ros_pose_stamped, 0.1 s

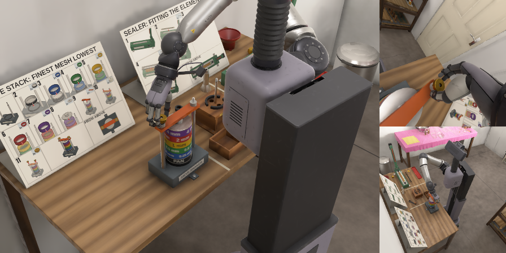R 278 135 234, 0 -1 -100, -40 92 -1, 35, tips 13 15 104, 20 63 105, 5 63 105, -8 34 56. Base. Camera -546 670 1054, 60 -46 -65, -61 -80 1
pose: {position: {x: 0.2785, y: 0.1346, z: 0.2343}, orientation: {x: -0.205, y: 0.979, z: -0.004, w: 0.001}}
gripper: {position: 0.0353}
thumb: {thumb_x: 0.0130, thumb_y: 0.0152, thumb_z: 0.1040}
index: {index_x: 0.0199, index_y: 0.0630, index_z: 0.1049}
middle: {middle_x: 0.0050, middle_y: 0.0632, middle_z: 0.1052}
ring: {ring_x: -0.0082, ring_y: 0.0340, ring_z: 0.0555}
base: {forward: 0.0000, left: 0.0000, turn_left: 0.000}

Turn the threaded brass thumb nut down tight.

pose: {position: {x: 0.2814, y: 0.1324, z: 0.2338}, orientation: {x: -0.499, y: 0.866, z: -0.002, w: 0.001}}
thumb: {thumb_x: 0.0133, thumb_y: 0.0161, thumb_z: 0.1038}
index: {index_x: 0.0199, index_y: 0.0629, index_z: 0.1049}
middle: {middle_x: 0.0050, middle_y: 0.0630, middle_z: 0.1051}
ring: {ring_x: -0.0082, ring_y: 0.0342, ring_z: 0.0551}
